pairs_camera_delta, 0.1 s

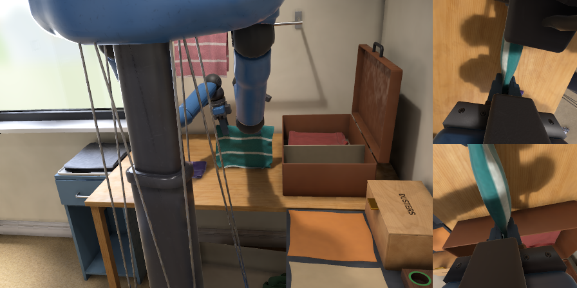R 179 -59 1622, 33 89 33, 16 -39 90, 15. L 43 -57 1647, 26 90 34, -16 39 -91, 16. Base. Camera 1516, -8 -92 -38

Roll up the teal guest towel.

R: position x=-2 y=+16 z=-11 rotation rx=-0.3 ry=-0.3 rz=+0.1 grip=-1 | L: position x=-2 y=+16 z=-11 rotation rx=+0.1 ry=+0.7 rz=-0.4 grip=-1 | base forward=+0 left=+0 turn_left=+0.0
